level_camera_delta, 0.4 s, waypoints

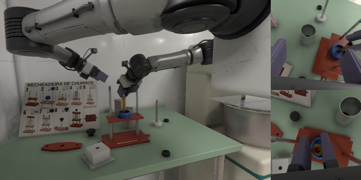R -61 125 731, -46 72 52, 75 0 66, 20. L -175 56 794, 72 56 41, 49 -1 -87, 94. Base. Camera 1174, 0 15 99, 100 1 0

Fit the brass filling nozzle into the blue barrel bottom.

R500504500500500500495 L500500500
